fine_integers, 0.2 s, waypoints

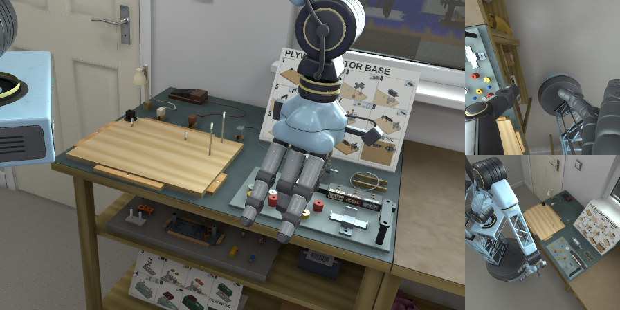R 546 -250 218, 0 -1 -100, -78 -62 0, 75, tips 0 -57 176, 30 120 161, 0 41 178, -30 120 161. Base. Camera 206 -774 615, 33 81 -48, 94 -33 8
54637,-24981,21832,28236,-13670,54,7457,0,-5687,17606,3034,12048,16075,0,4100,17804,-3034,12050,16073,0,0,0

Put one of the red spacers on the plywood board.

55214,-23303,20819,29802,-9787,55,5656,0,-4788,17607,3034,12460,15665,0,3002,17805,-3034,12460,15665,-5,0,-5
